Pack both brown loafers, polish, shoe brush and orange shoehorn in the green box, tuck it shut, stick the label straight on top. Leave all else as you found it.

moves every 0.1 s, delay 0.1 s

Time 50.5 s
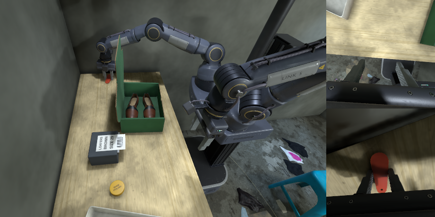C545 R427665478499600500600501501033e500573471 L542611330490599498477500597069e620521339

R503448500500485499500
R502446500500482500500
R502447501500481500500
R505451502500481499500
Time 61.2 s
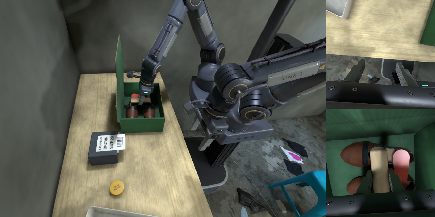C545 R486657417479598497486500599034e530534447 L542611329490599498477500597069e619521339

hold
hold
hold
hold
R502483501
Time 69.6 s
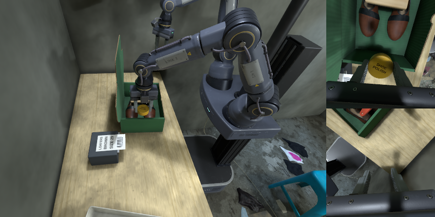C545 R508610479495599491416500554045e581520501 L492639385501600500599499515052e555537368

L498503508500502501500
hold
hold
hold
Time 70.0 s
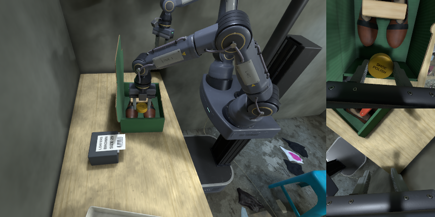C545 R508610479495599491416500554045e581520501 L491640388500600500599500513052e554538370

hold
hold
L501499498
hold
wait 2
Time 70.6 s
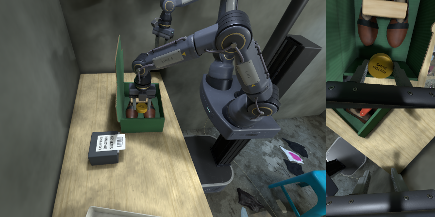C545 R508610479495599491416500554045e581520501 L491640387500600500599500513052e554538369

L501523500
L501545500
L502553500e477525507
L501545500e481523507
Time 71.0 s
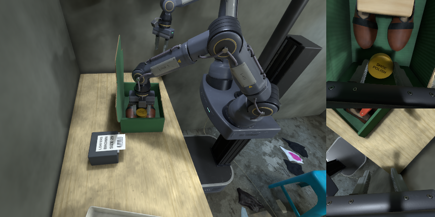C545 R508610479495599491416500554045e581520501 L491655387500600500599500513052e548545371

L502535500e485519504
L502525500500501500500e489515502
L501516500e492511501
L500510499500500500510e495508501
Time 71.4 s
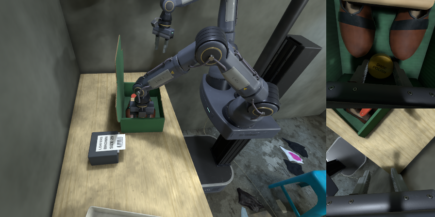C545 R508610479495599491416500554045e581520501 L491668388500600500599500512052e543552373

L501505499500500500509
hold
hold
hold
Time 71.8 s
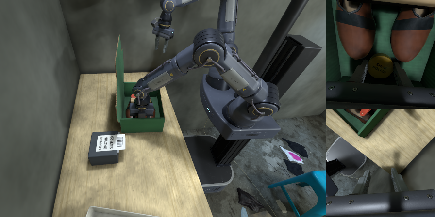C545 R508610479495599491416500554045e581520501 L491669387500600500599500512061e542553373

hold
hold
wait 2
R482499494501492500500 L501482500
R462499489502484500500 L501463499502499500500
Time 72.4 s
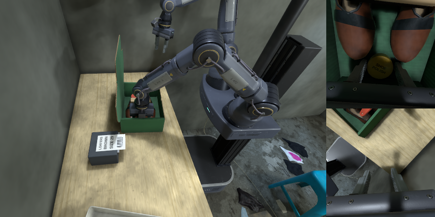C545 R505610478495600492414500550045e578521500 L491666387500600500599500512061e543551373

R453499486503481500500 L500452496505499501500
R454499487503481500500 L501451491508500501500
R455498487502481500500 L502451482510500502500
R454498487502482500490 L502453472511500502474
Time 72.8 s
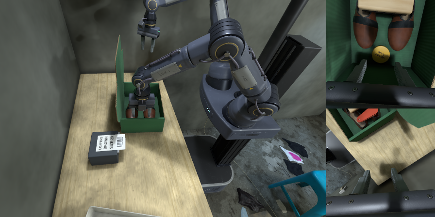C545 R484610474498600494403500524045e558528495 L491646383499599510599500513061e553540362

R453499487502482500500 L502455467511500502500
R455499487502482501500 L502457467511500501500
R454498488502482501500 L502457467511500501500
R457498488502483501500 L501457466511500502500
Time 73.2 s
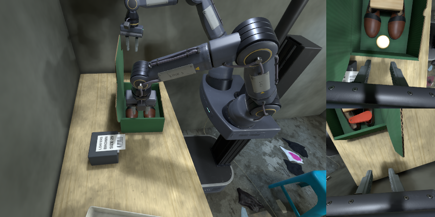C545 R463610469500600497400500496035e539541488 L491626369497596527599500513035e564536348

R474499493502489501500 L500458466512500502500
L498459467512500502500
R500498501 L489460467513500502500
R501498501 L478466471513500502500
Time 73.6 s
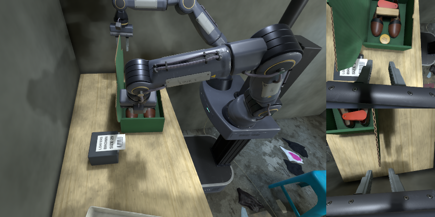C545 R456609467500600499401500486035e533547484 L488608354494590544599500513035e568537338

L466481480512500502500
L458495490510500502500
L467501496507500501500
L485502500
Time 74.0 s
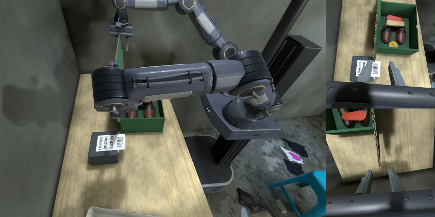C545 R456610467500600499401500486035e533547484 L473604348493582557599500513035e554553336

L497500501501499500500
L501500502
hold
R502502492 L500509507
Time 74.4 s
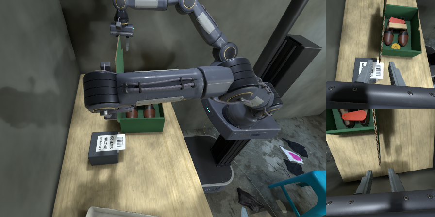C545 R456609467500600499401499487035e534547484 L472604348492582557599500514035e552554336

R505505480499500499500 L498522517
R506506475 L498526521
R505504479500501500482 L498522517499500500482
R504502486500501500500 L499515512
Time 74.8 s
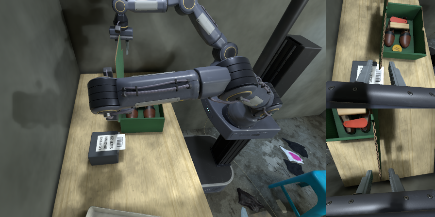C545 R457612458500600498401500487035e533547480 L471613355492582557599500514035e552554337

R503501491 L500509508
R502501495 L501505505
hold
hold
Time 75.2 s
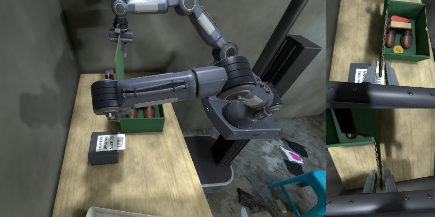C545 R458612455501600498401500487017e533548479 L471617358492582557599500514017e552554337

R501499501500500500483 L501498500500500500483
hold
hold
hold
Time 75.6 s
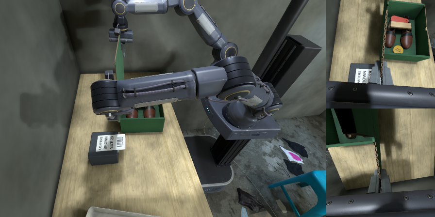C545 R458612455501600498401500487002e533548479 L470616358493582557599500513002e552554337

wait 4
R502500501 L502499501
L502499502
hold
R502500501
hold
hold
R505500500500504500500 L504499501500496501500e504492502
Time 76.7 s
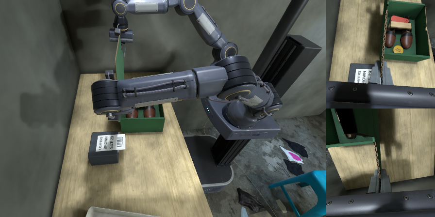C545 R458612456500600498401500487002e533547479 L471616358492582557599500514002e552554337

R509499501500511500500 L508498502500489501500
R512499501500516500500 L511498503500484501500
R513499500500518500500 L512498504501482500500
R513499499500518500500 L512498504501482500500
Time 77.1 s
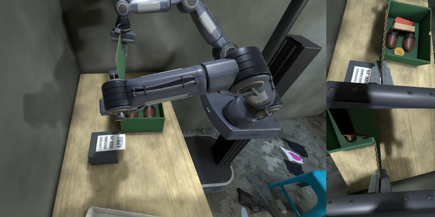C545 R461612456499600498400499505002e537543481 L474616358482582554595501531002e561544337

R513500499500519500500 L512498505500482501500
R513500498500519500500 L512498507500482501500
R513500498500518501500 L511499508501482501500
R513500497500518501500 L510499508501482502500
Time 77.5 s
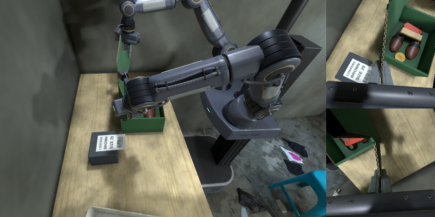C545 R466612455498600498405499532002e542538481 L479616360467582547583501556002e571535339

R513500496500518501500 L510499509501483502500
R512500495500518501500 L510499509501482502500
R512500495500518501500 L510499510501482502500
R512500494499519501500 L509499511501483502500
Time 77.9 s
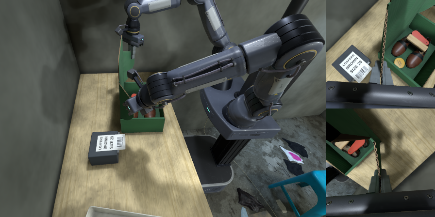C545 R471613453495600498417497556002e546534480 L483617364453581537565503576002e579528343

R512501494499519501500 L509500511501483502500
R511501493499518502500 L508500511501483503500
R511501493499517502500 L508500512501483503500
R511501492499518502500 L507501512501483503500
